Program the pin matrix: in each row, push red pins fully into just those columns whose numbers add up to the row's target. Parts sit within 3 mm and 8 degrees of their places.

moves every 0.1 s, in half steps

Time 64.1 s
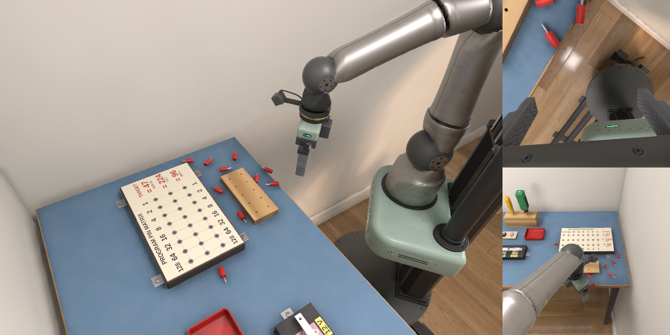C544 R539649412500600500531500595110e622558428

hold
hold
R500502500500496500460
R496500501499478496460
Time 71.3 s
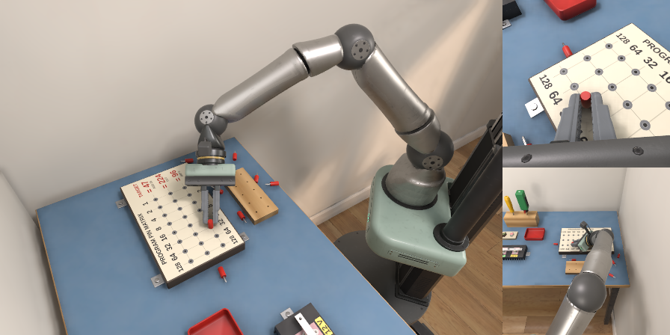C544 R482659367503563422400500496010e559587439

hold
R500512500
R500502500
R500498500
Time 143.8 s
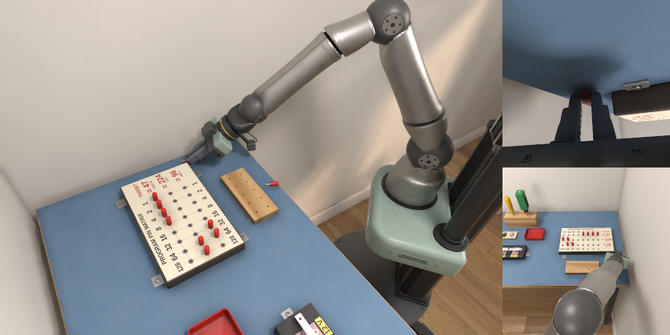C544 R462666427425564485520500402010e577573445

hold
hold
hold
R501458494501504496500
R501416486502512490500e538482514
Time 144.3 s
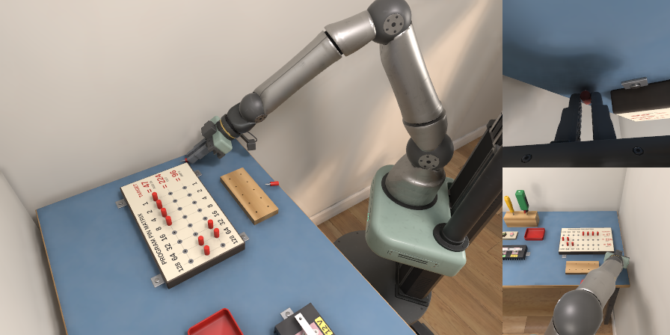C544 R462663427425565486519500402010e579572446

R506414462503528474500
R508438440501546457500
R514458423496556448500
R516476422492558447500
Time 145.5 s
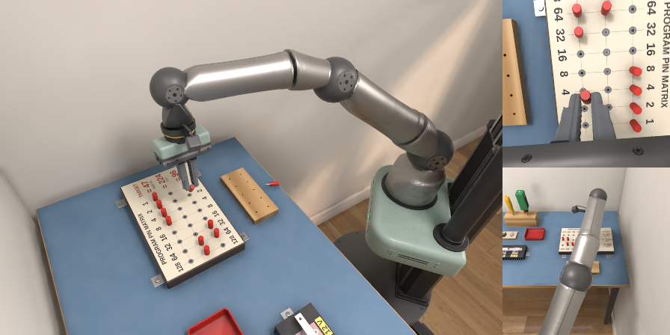C544 R471646381512597479414499449010e549599423

R514506423447558479500
R511512425448556485500
R512524441457548491500
R508540459468536495500
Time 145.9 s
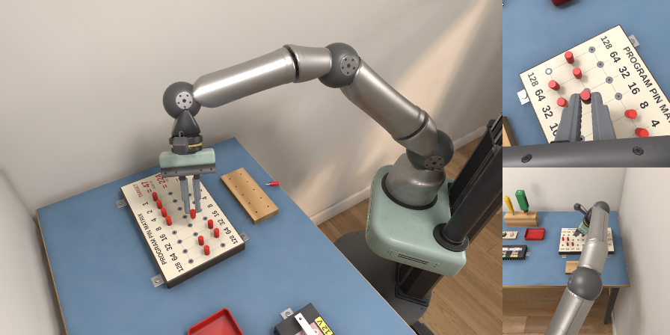C544 R474649365508581442401500487010e552594434

R504532480482518500500
R501516494
R500506500
hold
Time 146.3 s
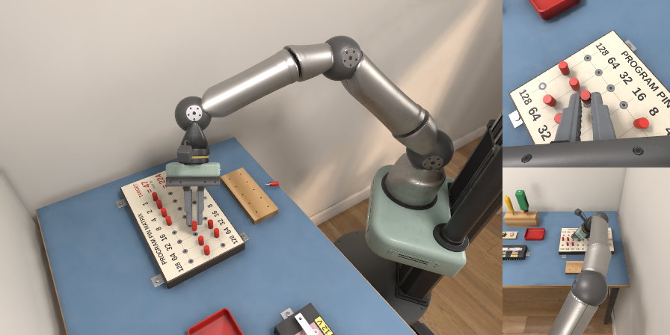C544 R474654362503576435400500495010e553593438

hold
hold
R502504500
R502510500
R500516500
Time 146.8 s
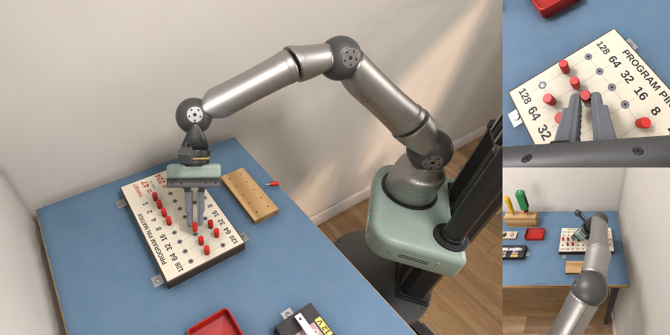C544 R475655362503576435400500495010e553593438

R500520502
R500528502
R498534502
R498532500
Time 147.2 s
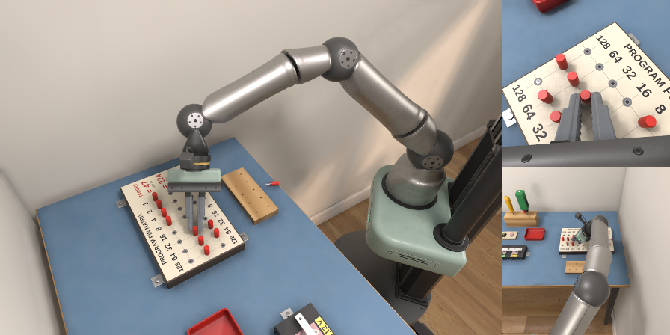C544 R474659362503576435400499495010e552595439

hold
R500512500
R500502500
R500498500504502499500
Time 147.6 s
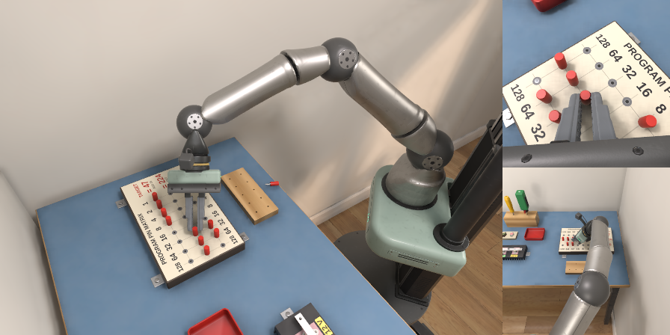C544 R474659362503576435400500495010e552595439

hold
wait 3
R500498500500500500510
R500498500500500500508
hold
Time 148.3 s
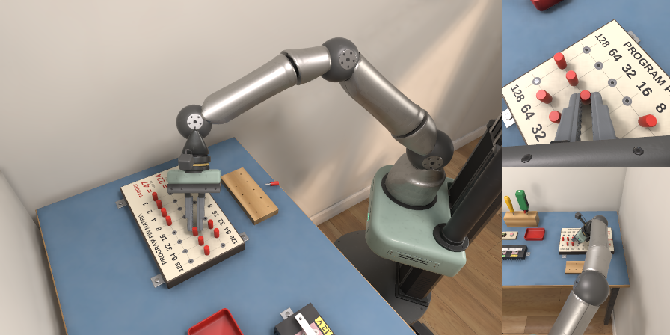C544 R474659362503577436400500496010e553594438

hold
hold
hold
R500478500
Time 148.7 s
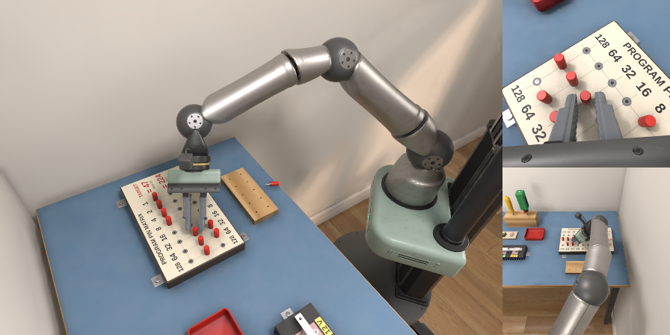C544 R474658362503576436400500496018e553594438

R500436500
R511408508508490502500
R526408524520474502500
R541430537532460505508
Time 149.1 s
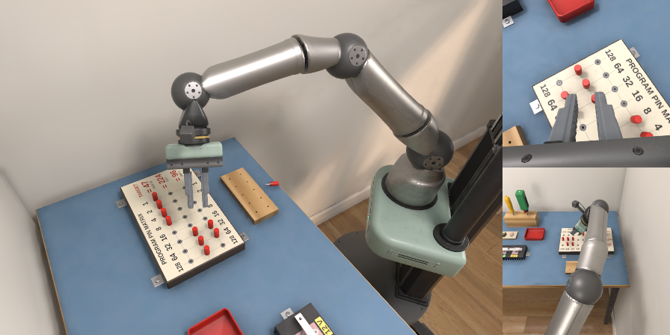C544 R478640366509582444401499483019e556590435

R551458547541448510500
R558480555546442516500
R559490559545440519500
R561496560542438525500
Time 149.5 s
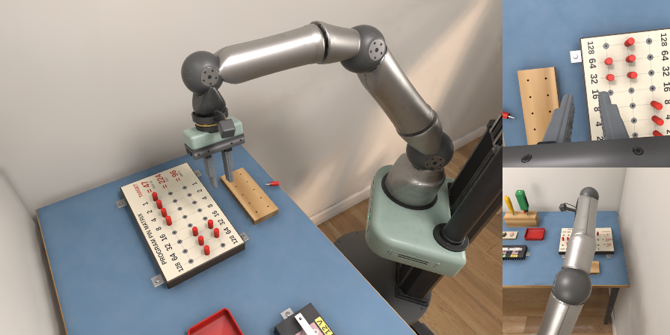C544 R490635378513597479418499443026e562583430

R562498558539438530500
R562498558536438534500
R560500557533440539500
R560504557526440542500
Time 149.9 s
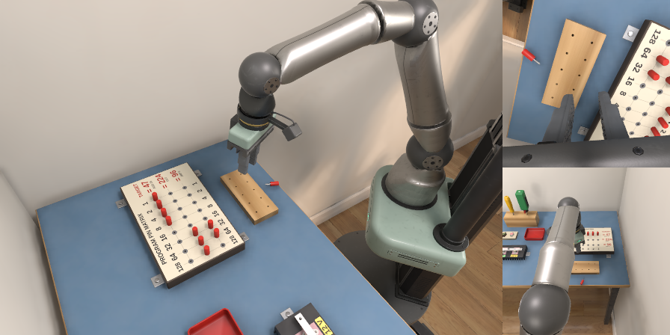C544 R503635390488599505453499412026e585568431

R562506558522440543500
R562512558515440546500
R562520554509440545500
R551540547506448540500e640494455
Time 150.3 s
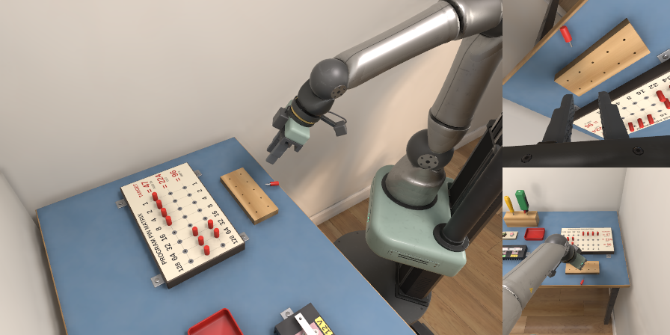C544 R517639403454589502496500400026e623558424

R535566536502464531500e571500490
R524584523500476520500e515500517
R512588511500488510500
R504576503
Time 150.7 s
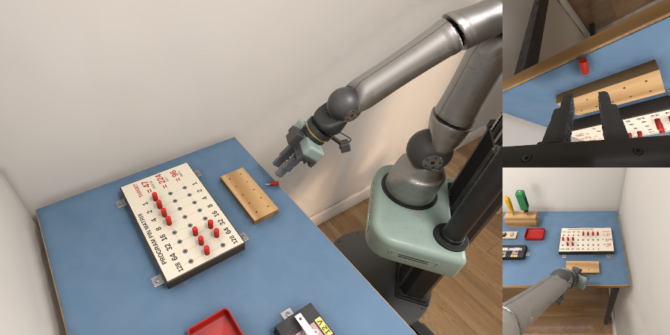C544 R521657407443582494511500401026e630558425

R500544500
R500516500
hold
hold
hold
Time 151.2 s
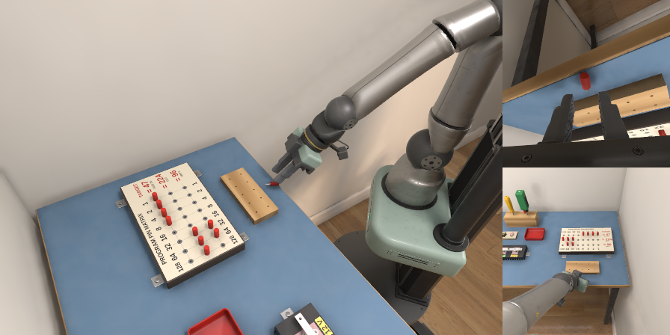C544 R521661407443582494511500401026e625558426

R500516498500494500500
R500530500500490500500
R500530502
R500522500500498500500
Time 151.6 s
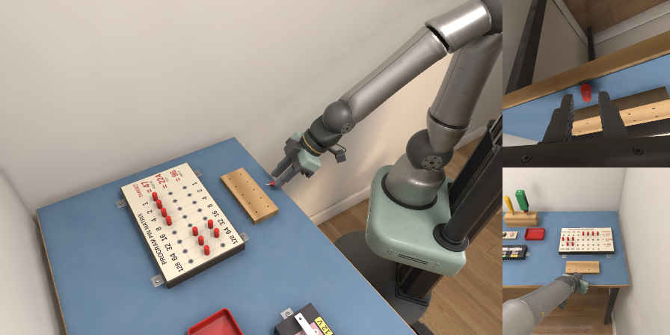C544 R521665407443582491515500401026e621558427

R500514498
hold
hold
R500500500500500500474
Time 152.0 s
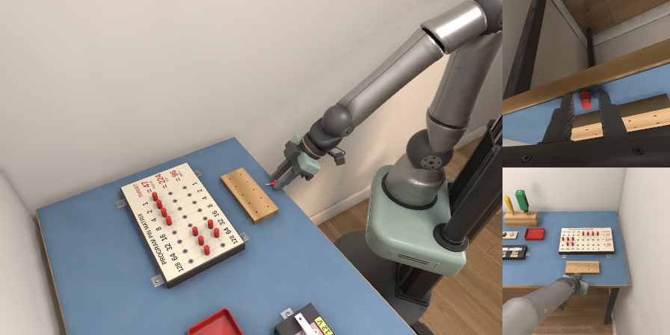C544 R521667407443582491516500401026e620558427

hold
hold
hold
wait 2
R495456497501504496500
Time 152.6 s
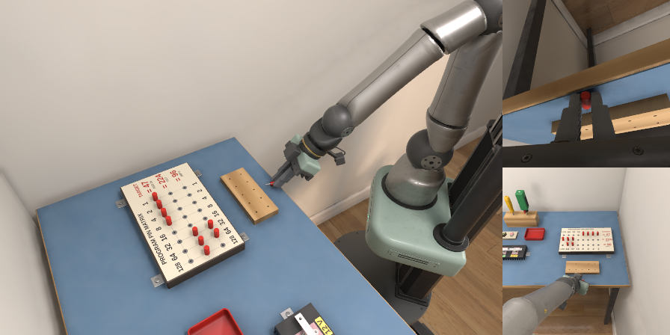C544 R521667407443582491516500401010e620558427

R488416489500510490500
R474416470499524475500
R454438456500540461500
R439458451499552453500
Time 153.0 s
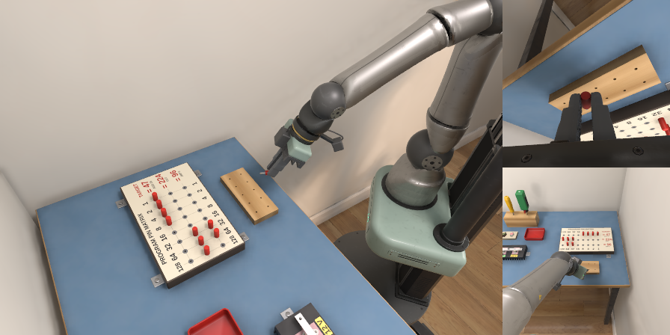C544 R515651401458591500498499400010e617558427

R436474446494556450500
R434488444486558448500
R435492440480558449500
R433496439474558450500
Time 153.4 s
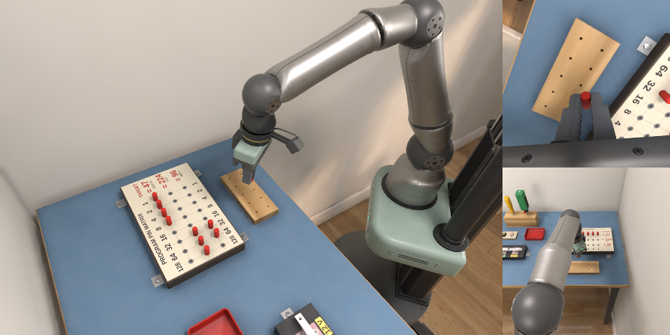C544 R501646388496600501455500411010e582569429

R433498439468558455500
R433500439464558458500
R435502440459558463500
R432504441454558468500
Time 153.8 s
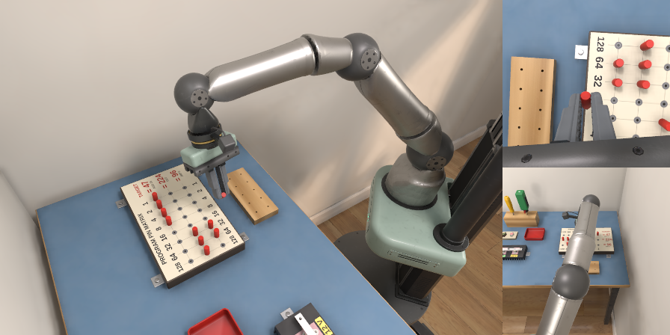C544 R487646375523593471421500438010e557589427

R432504441450558473500
R433506439447558479500
R433510439446558485500
R443524451455550491500
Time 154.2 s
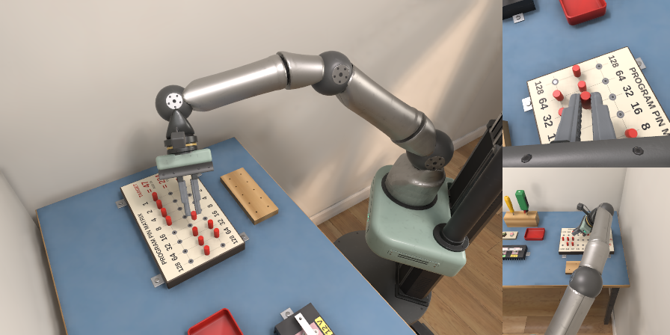C544 R472647362516571431403500477010e548600432

R456540464464540495500
R474534478478524499500
R489518492
R498508498
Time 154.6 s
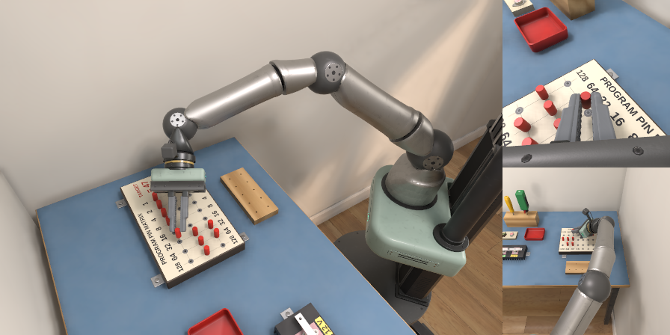C544 R466653357504557418400500496010e547602438

R500504502
hold
hold
R500504500
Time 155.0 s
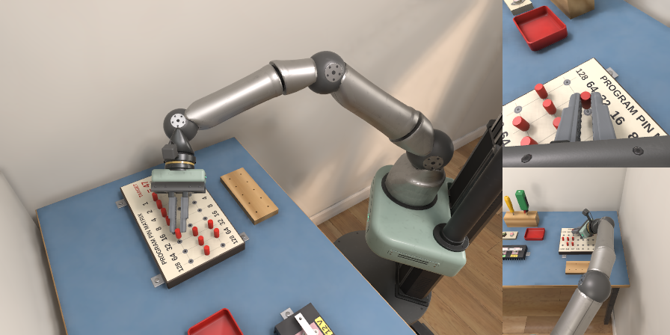C544 R466654357504557418400500496010e547602438

R498510500
R498516500
R500520500
R502526500
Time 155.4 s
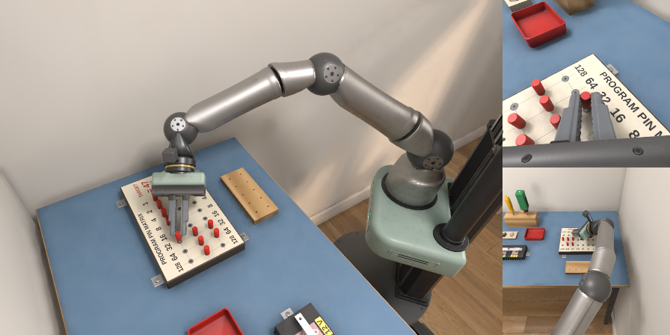C544 R466657357503557418400500496010e546604438

R502534500
R502530500
hold
R500512500
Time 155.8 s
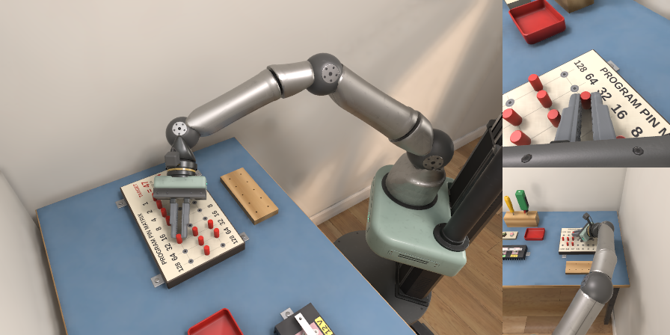C544 R466659357503556417400499496010e545605439

R500500500
R500498500
hold
hold
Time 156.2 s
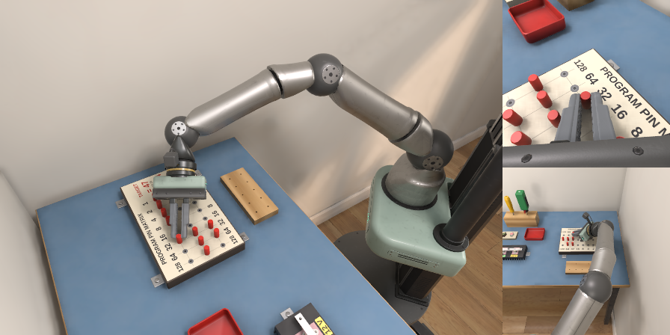C544 R466659357503557418400500496010e546604438

hold
R500498500500500500510
R500498500500500500508
hold
hold
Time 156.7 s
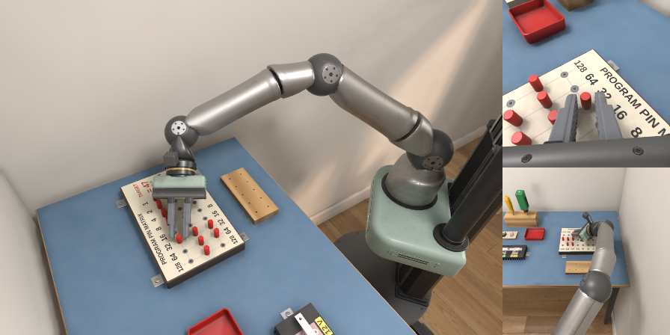C544 R466659357503557418400500496018e546604438

R500494500
R502460500
R506424501504500499500
R523406509520500500500
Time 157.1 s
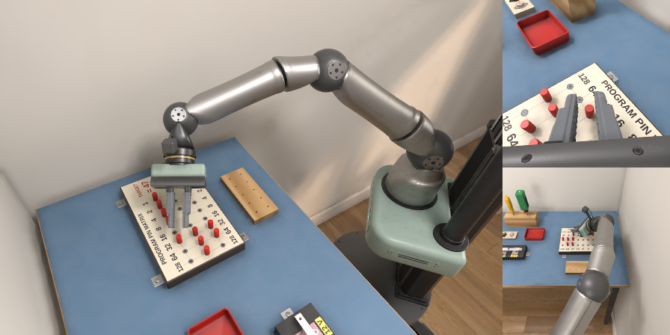C544 R467648357504560420400500496018e548601437

R540406514536500501532
R557414520549500502500
R561434523553500501500
R543476517538500502500
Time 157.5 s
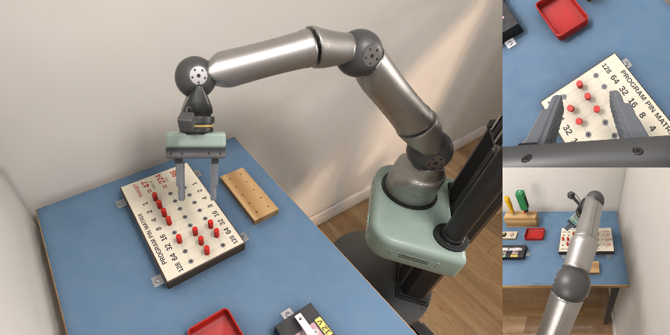C544 R479631361502583445400500496050e560585428

R518516510520500500500
R503528505
R502514498
hold
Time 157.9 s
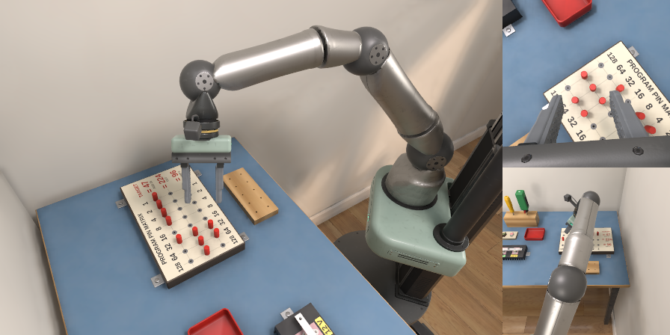C544 R480635362502586450400500496050e563583427

R500502502
hold
hold
hold
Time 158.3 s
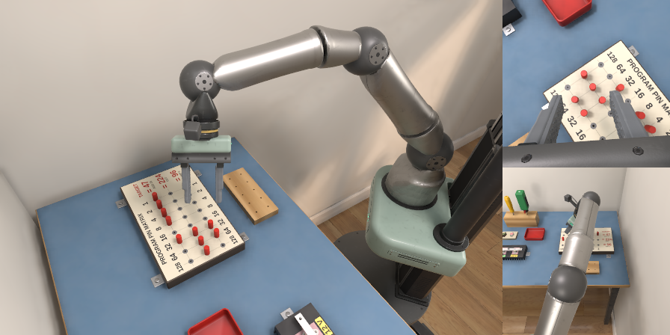C544 R480635363502586449400500496050e563583427

hold
hold
hold
hold
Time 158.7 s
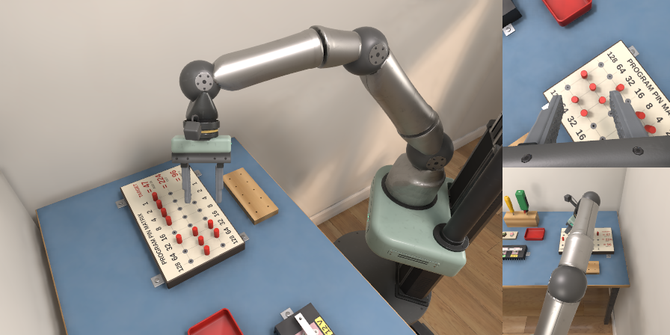C544 R480635363502586449400500496050e562583427

hold
